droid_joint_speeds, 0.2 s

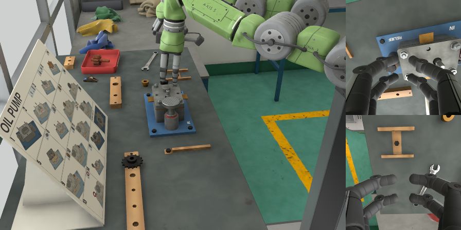R joints 33 -12 89 36 119 150 85, 445 -432 110, 0 0 -100, 100 1 0, 18, tips 18 -17 131, 18 17 130, -18 17 130, -18 -17 130. L joints -44 14 70 23 43 -129 -12, 477 -166 104, 9 -3 -100, 20 98 -1, 16, tips 18 16 147, 18 -16 146, -18 -16 147, -18 16 147. Torso joints 814. Base. Camera 584 834 606, -10 -84 -54, -99 12 -2

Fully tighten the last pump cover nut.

[0.00, 0.00, 0.00, 0.00, 0.00, 0.00, 0.00, 0.86, 0.000, 0.000, 0.000, 0.000, 0.000, 0.000, 0.000, 0.000, 0.000, 0.000, 0.000, 0.000, -0.02, -0.01, -0.04, 0.04, -0.07, 0.04, -0.05, 0.87, 0.000, 0.000, 0.000, 0.000, 0.000, 0.000, 0.000, 0.000, 0.000, 0.000, 0.000, 0.000, 0.000, 0.000, 0.000, 0.00]
